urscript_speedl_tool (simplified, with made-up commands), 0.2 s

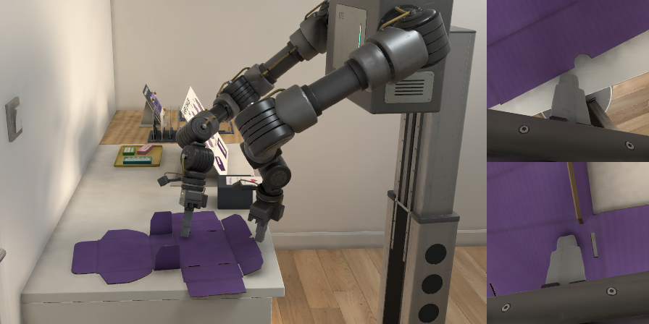R -152 728 1593, -15 93 -33, -21 30 93, 0. L 54 708 1529, -14 97 20, 45 -11 88, 0. Base. Camera 745, 0 31 95, 100 -1 0

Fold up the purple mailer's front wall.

right: speedl(in_tool([0.000, 0.000, 0.000, 0.00, 0.00, 0.00]), a=5)
right: rq_move(255)
left: speedl(in_tool([0.047, -0.029, -0.048, -0.12, 0.41, 0.08]), a=5)
left: rq_move(254)
set_base([0.000, 0.000, 0.00])
